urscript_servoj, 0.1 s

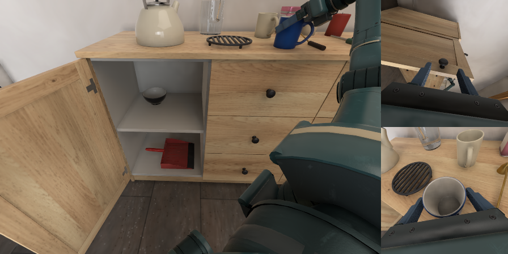R joints 98 88 -36 49 77 -90 -34, 347 -773 886, 80 -14 -59, -17 -98 1, 100. L joints 97 57 -126 70 -151 -65 -30, 574 265 679, 35 -94 0, 0 0 100, 63. Torso joints 22. Camera 92 -59 963, 58 -54 -61, -68 -73 0
servoj([1.7087, 1.5274, -0.6199, 0.8611, 1.3356, -1.5753, -0.5956]) # right
rq_move(23) # right
servoj([1.7000, 0.9978, -2.2038, 1.2293, -2.6396, -1.1270, -0.5172]) # left
rq_move(110) # left
set_torso([0.022])

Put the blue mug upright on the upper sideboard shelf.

servoj([1.6978, 1.5282, -0.6253, 0.8597, 1.3478, -1.5611, -0.5964]) # right
servoj([1.6994, 1.0014, -2.2050, 1.2227, -2.6423, -1.1372, -0.5136]) # left
